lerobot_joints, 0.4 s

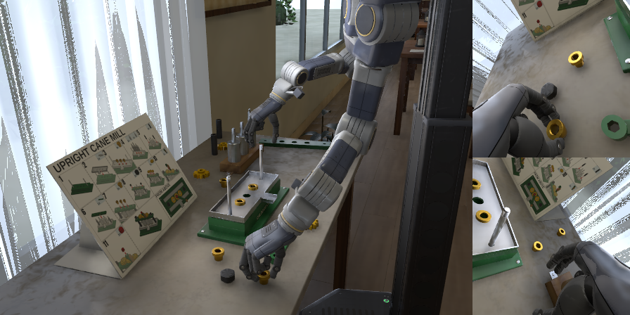R joints 86 46 -124 117 20 -53 28, 377 -145 133, 0 0 -100, 91 42 1, 61, tips 15 9 124, 23 85 126, 6 85 125, -10 40 66, -21 39 59. L joints -60 16 131 93 23 -67 -71, 324 409 25, 0 -1 -100, -99 -17 0, 23, tips 15 -27 124, 23 -65 126, 6 -64 125, -10 -40 64, -21 -40 57. Torso joints 678. Base. Camera 241 1200 622, 15 -91 -37, -99 -15 -3
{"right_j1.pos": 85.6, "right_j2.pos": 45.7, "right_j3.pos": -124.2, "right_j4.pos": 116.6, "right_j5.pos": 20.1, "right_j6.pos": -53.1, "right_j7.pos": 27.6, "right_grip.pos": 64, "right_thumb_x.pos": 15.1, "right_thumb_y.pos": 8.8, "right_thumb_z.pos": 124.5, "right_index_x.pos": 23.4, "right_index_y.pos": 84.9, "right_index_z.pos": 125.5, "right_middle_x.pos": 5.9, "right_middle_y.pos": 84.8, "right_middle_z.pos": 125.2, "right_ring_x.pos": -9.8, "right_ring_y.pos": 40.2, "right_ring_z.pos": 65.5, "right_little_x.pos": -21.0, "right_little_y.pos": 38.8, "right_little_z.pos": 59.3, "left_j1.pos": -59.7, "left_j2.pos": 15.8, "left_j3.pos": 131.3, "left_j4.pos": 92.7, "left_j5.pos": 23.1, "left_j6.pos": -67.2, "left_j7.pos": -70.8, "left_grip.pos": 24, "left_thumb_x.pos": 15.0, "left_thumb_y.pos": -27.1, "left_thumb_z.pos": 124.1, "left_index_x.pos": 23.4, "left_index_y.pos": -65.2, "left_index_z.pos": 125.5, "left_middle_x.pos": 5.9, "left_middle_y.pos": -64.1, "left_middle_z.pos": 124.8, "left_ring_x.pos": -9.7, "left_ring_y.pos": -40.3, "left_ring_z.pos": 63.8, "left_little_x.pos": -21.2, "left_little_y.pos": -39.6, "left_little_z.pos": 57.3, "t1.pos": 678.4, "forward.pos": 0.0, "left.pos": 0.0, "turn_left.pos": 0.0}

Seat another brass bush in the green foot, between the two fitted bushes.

{"right_j1.pos": 85.6, "right_j2.pos": 45.7, "right_j3.pos": -124.2, "right_j4.pos": 116.6, "right_j5.pos": 20.1, "right_j6.pos": -53.1, "right_j7.pos": 27.6, "right_grip.pos": 64, "right_thumb_x.pos": 15.1, "right_thumb_y.pos": 8.3, "right_thumb_z.pos": 124.4, "right_index_x.pos": 23.4, "right_index_y.pos": 85.1, "right_index_z.pos": 125.5, "right_middle_x.pos": 5.8, "right_middle_y.pos": 85.0, "right_middle_z.pos": 125.2, "right_ring_x.pos": -9.9, "right_ring_y.pos": 40.1, "right_ring_z.pos": 65.6, "right_little_x.pos": -20.7, "right_little_y.pos": 38.8, "right_little_z.pos": 59.3, "left_j1.pos": -59.8, "left_j2.pos": 16.5, "left_j3.pos": 131.3, "left_j4.pos": 94.3, "left_j5.pos": 22.4, "left_j6.pos": -68.1, "left_j7.pos": -70.3, "left_grip.pos": 7, "left_thumb_x.pos": 17.5, "left_thumb_y.pos": -47.3, "left_thumb_z.pos": 117.7, "left_index_x.pos": 22.4, "left_index_y.pos": -53.2, "left_index_z.pos": 122.5, "left_middle_x.pos": 5.9, "left_middle_y.pos": -55.1, "left_middle_z.pos": 121.8, "left_ring_x.pos": -9.7, "left_ring_y.pos": -40.2, "left_ring_z.pos": 60.8, "left_little_x.pos": -20.2, "left_little_y.pos": -40.6, "left_little_z.pos": 54.9, "t1.pos": 678.4, "forward.pos": -0.1, "left.pos": 0.1, "turn_left.pos": 0.0}
